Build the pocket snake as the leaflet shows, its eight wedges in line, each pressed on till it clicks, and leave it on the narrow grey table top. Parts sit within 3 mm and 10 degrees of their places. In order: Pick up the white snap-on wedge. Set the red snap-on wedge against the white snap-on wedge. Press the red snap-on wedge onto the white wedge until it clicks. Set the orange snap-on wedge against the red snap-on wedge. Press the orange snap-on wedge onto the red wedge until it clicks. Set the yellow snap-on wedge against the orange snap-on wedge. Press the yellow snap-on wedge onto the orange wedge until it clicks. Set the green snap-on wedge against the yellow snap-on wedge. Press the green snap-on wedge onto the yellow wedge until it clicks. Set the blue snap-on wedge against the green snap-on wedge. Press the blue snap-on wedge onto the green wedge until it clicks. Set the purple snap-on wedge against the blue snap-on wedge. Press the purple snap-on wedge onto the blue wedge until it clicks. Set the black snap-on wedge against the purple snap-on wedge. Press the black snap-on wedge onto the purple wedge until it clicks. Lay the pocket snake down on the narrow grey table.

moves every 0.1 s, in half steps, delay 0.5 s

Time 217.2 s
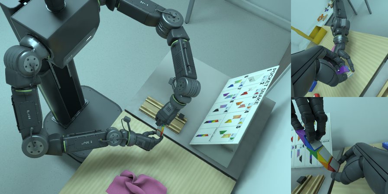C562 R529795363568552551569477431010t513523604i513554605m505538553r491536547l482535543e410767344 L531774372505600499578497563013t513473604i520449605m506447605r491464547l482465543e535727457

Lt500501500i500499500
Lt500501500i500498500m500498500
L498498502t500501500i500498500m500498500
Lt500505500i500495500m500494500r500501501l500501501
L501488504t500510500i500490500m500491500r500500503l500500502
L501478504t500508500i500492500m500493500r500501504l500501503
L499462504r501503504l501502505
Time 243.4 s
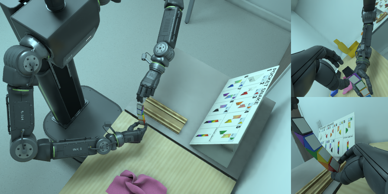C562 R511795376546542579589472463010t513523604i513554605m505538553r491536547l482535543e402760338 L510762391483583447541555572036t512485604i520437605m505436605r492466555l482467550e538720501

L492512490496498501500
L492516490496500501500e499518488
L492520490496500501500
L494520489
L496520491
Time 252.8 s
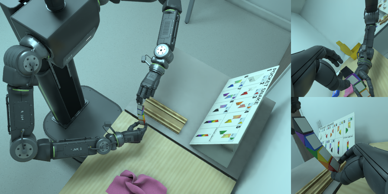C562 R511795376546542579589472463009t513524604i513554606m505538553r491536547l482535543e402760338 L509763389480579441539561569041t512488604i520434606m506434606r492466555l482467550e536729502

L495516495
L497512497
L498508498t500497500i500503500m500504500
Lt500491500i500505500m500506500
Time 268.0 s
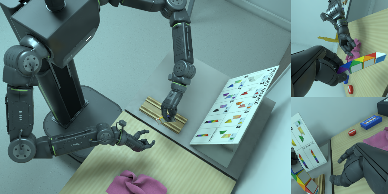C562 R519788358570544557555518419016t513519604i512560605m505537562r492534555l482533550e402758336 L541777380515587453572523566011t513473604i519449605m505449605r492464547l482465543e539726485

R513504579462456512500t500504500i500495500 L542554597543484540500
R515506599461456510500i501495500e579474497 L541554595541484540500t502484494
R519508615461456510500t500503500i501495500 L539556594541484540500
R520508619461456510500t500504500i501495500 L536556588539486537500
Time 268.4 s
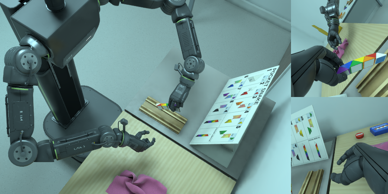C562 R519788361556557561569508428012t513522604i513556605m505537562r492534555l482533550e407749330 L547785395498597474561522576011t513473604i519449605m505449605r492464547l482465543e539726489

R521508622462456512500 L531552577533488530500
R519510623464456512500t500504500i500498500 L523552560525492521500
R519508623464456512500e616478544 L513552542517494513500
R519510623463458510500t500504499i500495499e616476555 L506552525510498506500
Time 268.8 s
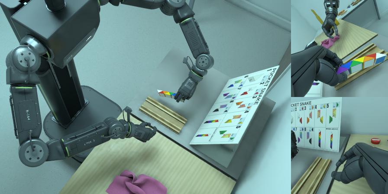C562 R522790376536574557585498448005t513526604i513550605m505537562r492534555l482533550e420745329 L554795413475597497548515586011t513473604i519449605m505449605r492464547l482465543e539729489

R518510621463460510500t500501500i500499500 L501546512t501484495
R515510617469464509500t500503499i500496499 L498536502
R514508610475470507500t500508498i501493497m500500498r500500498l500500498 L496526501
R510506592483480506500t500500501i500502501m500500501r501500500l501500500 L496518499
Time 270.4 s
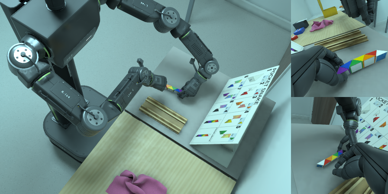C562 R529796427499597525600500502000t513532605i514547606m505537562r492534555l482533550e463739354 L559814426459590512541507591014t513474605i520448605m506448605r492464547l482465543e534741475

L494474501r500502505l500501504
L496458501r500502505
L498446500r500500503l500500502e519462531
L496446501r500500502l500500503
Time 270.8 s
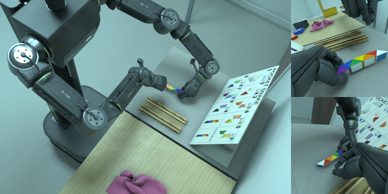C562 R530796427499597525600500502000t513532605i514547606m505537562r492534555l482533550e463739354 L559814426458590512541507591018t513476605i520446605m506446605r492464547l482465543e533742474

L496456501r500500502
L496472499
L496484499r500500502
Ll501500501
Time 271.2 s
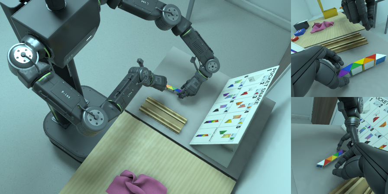C562 R529796427499597525600500502000t513532605i514547606m505537562r492534555l482533550e463739354 L559809426459590512541506591030t513482605i520440605m506439605r492466552l482466546e536738479

hold
Lr500500501
Ll500501501
hold
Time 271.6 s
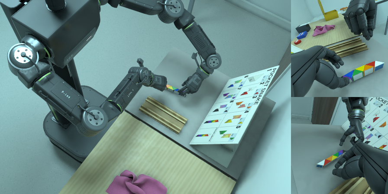C562 R529796427499597525600500502000t513532605i514547606m505537562r492534555l482533550e463739354 L559803426458590512541506591030t513482605i520440605m506439605r492466554l482466549e537733483

R496498499
R495498497
L496498499
R495498497
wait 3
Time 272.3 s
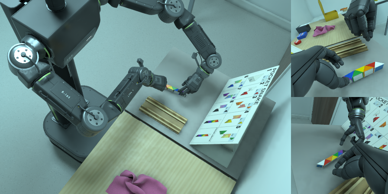C562 R529796427499597525600500502000t513532605i514547606m505537562r492534555l482533550e463739354 L559803426458590512541507591030t513482605i520440605m506439605r492466555l482468550e537733483

L485502514493498487500
L469506527484496475500
L453510545473494461500
L442510554467494454500
L442510554467496454500
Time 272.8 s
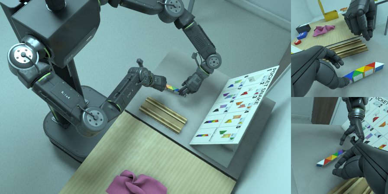C562 R529796426499597525600500502000t513532605i514547606m505537562r492534555l482533550e463739354 L559803426458590512541507591030t513482605i520440605m506439605r492466555l482468550e537733483

L450512544473496463500e464488600
L469520525483498477500e477500552
L484528510e491508514
L494534501
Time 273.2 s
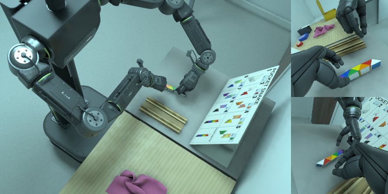C562 R529796427499597525600500502000t513532605i514547606m505537562r492534555l482533550e463739354 L553805432476597500540510591030t513482605i520440605m506439605r492466555l482468550e536730504

L498530500
L496522501
R498500500 Lm500499501
L497518503502500500500
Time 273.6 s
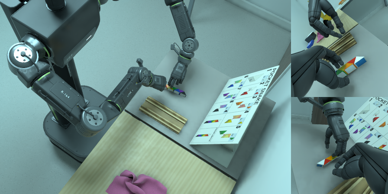C562 R529796427499597525600500502000t513532605i514547606m505537562r492534555l482533550e463739354 L548808437493599488541514590030t513482605i520440605m506439605r492466555l482468550e531729516

Li500499501
Lm500498502
L496514501
L496504501m501498502
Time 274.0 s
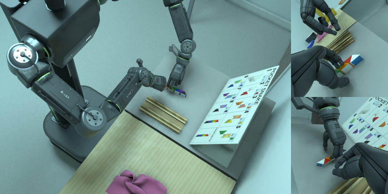C562 R529796426500597525600500502000t513532605i514547606m505537562r492534555l482533550e463739354 L547811437493599486540516590029t513482605i520440605m505441604r492466555l482468550e531730516

R502500500 L496492501m501497502
R508510508 L496478501m501497502
R517520521 L498468498
R526534535 L511472494502500498500m500501500
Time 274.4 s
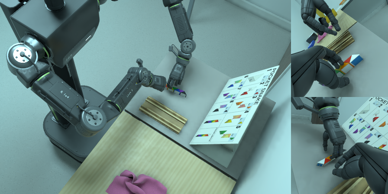C562 R529796427500597525600500502000t513532605i514547606m505537562r492534555l482533550e463739354 L547810437493599485540516590030t513482605i520440605m505440604r492466555l482468550e531731516

R534542542500498498500 L526484486
R533544540 L537496482502502498500m500502499
R527540531 L538502479
R514538519e498536539 L526516486
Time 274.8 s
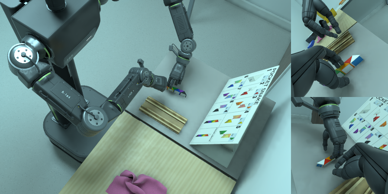C562 R531798428499597525600500502000t513532605i514547606m505537562r492534555l482533550e464740356 L548808437493599487540515590032t513482605i520439606m506437606r492466555l482468550e531729517

R504536507e486544528 L510526492
R497534503e480544521 L500532498
R496528499e483534516 L496530499
R496520499e490522512 L496524501
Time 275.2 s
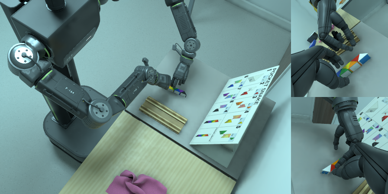C562 R537805435499597525600500503000t513532605i514547606m505537562r492534555l482533550e467744365 L553807435494599487541514590031t513482605i520439606m506439605r492466555l482468550e532729513

Re496514509 L498520502
R500520498498500502500 Lm499499501
Ri499500500
R498518498
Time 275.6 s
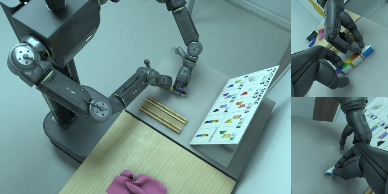C562 R537810436500597525600499503000t513532605i514547606m505537562r492534555l482533550e465751369 L555810433494599487541515590030t513483605i520439605m506440605r492466555l482468550e533732510

Rt500501499 L500516502i501500500
Rt500502499 L500506502m500499501
L500492502
L500478502m500499502e506478507
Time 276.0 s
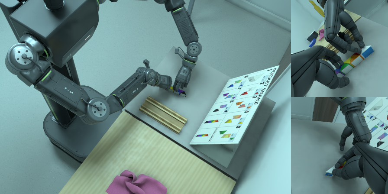C562 R538810436501597525600499503000t513531605i514546605m505537562r492534555l482533550e465751369 L555810433494599486541515590030t513483605i519439605m505440605r492466555l482468550e533733510

R495518497i499502500 L502468500
Rt500504499 L513472493502500500500m500501500
Rt500505499 L526486486m500501499
Ri499502501 L539496481
L539504481502500502500
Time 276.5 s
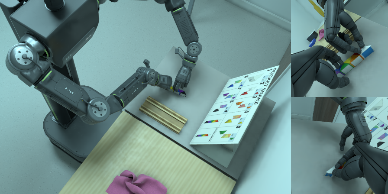C562 R538810436500597525600499503000t512530605i514545605m505537562r492534555l482533550e465752369 L555810434494599487541514590031t513483605i520439605m505439605r492466555l482468550e533732510

L528516486
Rt500505499 L513528493
Rt501506498 L503536497
L498534500
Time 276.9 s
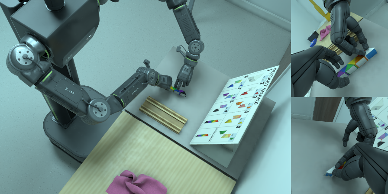C562 R538810436500597525600499503000t512531605i514546605m505537562r492534555l482533550e465752369 L558806432495599488541514590030t513483605i520439605m505440606r492466555l482468550e534730508

Ri499503500 L500524500
Li499500501m500499501
hold
Ri499501501 Lm500498502
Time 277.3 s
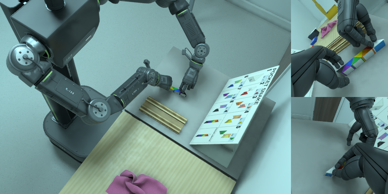C562 R538810436500597525600499503000t512530605i514546605m505537562r492534555l482533550e465752369 L562809430493599488541513590030t513483605i520439605m505440605r492466555l482468550e535734503

hold
R499516496i500500501 L500518502
R500506498e493512504 L500508500
R500492498t501500500i499504500e490514502 L500492500t500503500i499496501m500494502
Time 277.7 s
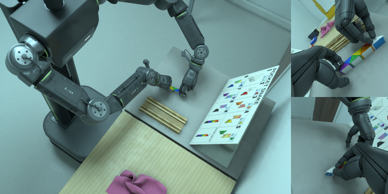C562 R537810436501597525600499503000t513533604i513548605m505537562r492534555l482533550e465752369 L562811430494599487541515590030t513483605i520440605m505440604r492466555l482468550e534735502

R500472498t500491501i498511500e493506497 L500472500t500508500i499489500m500487501
R497452497t500483501i498519499e499490488 L498450500t500513500i499482499m500480500
R488436492t499483500i499514499e503478477 L497432505t500514500i500486499
R478434484i500507500e501474467 L496430511i501493500m500494500
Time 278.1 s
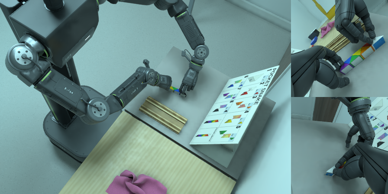C562 R537810436501597525600499503000t513534604i514547606m505537562r492534555l482533550e464752369 L562810430493599487541515590030t513483605i520439605m505440605r492466555l482468550e534735502

R472436475t500494500 L502434518
R468442468500502502500 L507442521m500502500
R466458464 L509458523500500500500e499476516
R466476464 L509476521
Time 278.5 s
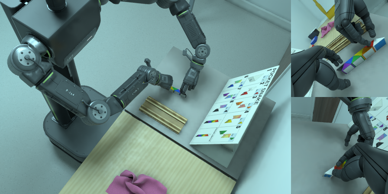C562 R538805435499597525600500503012t513524604i512560605m505537563r492534555l482533550e464752367 L563806430494599488541513590054t513492605i519426605m505425606r492466555l482468550e535730506

R474490473500500502500 L505490515
R484498483 L502496510
R492500493
hold
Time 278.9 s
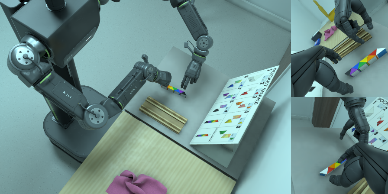C562 R533794431500597525600500502023t513515604i512564606m505537562r492534555l482533550e462748360 L564794433494599488541513590064t513499605i520422606m505422606r492466555l482468550e535725511

hold
hold
hold
hold
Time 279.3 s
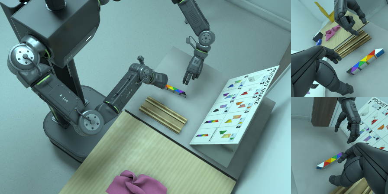C562 R530792427499597525600501502023t513515604i512564606m505537562r492534555l482533550e459748356 L565792436494599488541513590064t513499605i520422606m505423605r492466555l482468550e534723512

hold
hold
hold
hold
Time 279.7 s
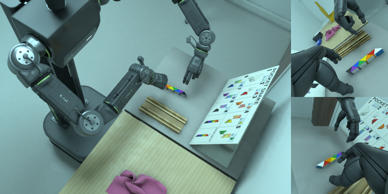C562 R530792427499597525600501502023t513515604i512564606m505537562r492534555l482533550e459748356 L565793436494599488541513590064t513499605i520422606m505423605r492466555l482468550e534723512

hold
hold
hold
hold
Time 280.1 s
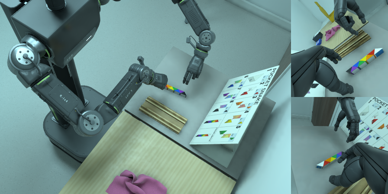C562 R530792427499597525600501502023t513515604i512564606m505537562r492534555l482533550e459748356 L565793436494599488541513590064t513499605i520422606m505423605r492466555l482468550e534723512

done
